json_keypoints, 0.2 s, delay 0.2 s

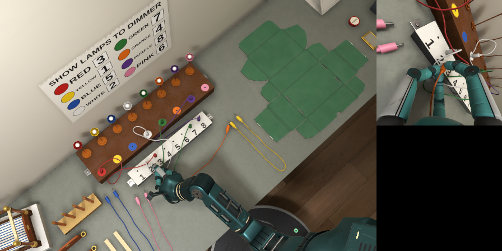R 560 -102 814, 70 -32 -63, -8 -92 38, 7, tips 0 -6 152, 19 11 153, -6 4 152. Base. Camera 352 89 2211, 13 -27 -96, -91 -41 0
{"arm": {"points": [476.0, -63.2, 890.2, 561.4, -89.6, 809.0, 559.3, -114.4, 819.3], "thumb": [0.0, -6.1, 151.5], "index": [18.9, 10.9, 152.8], "middle": [-6.5, 3.7, 152.0]}, "base": [0.0, 0.0, 0.000]}

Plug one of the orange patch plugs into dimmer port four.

{"arm": {"points": [476.7, -63.5, 894.9, 561.1, -92.9, 814.2, 559.6, -111.3, 821.8], "thumb": [0.0, 5.4, 145.0], "index": [-0.7, -0.6, 143.3], "middle": [9.6, -5.8, 141.5]}}
